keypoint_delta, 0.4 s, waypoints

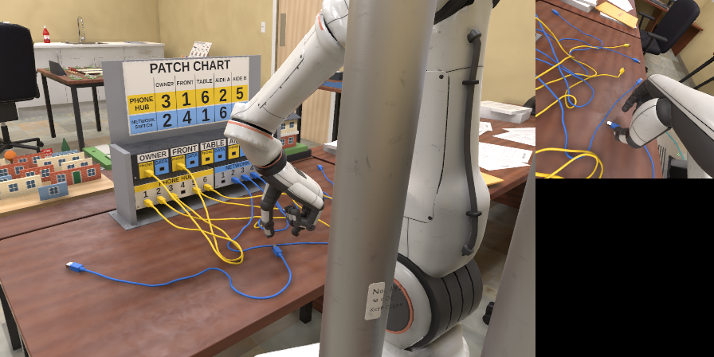R 47 442 839, -17 97 14, 93 11 35, 25, tips 21 35 176, 22 100 178, 9 62 105, -14 57 94, -30 55 85. Base. Camera 508, 1 36 93, 100 -2 0

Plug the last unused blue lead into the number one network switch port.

R479518483526505506516496509t500501500i500500500m500500500r500500499l500500500 B500500500
